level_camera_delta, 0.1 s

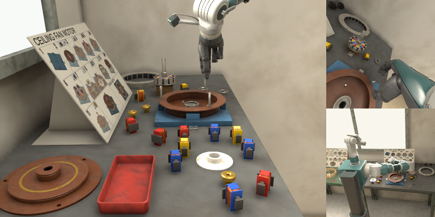R 128 223 939, 4 100 -2, 10 1 99, 54, tips 15 13 125, 24 81 125, 6 81 125, -10 40 66, -21 39 59. Base. Camera 332, -1 34 94, 100 4 0

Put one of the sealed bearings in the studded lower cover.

R527515535500497501500t500500500i500500500m500501500r500500499l500500499 B500500500
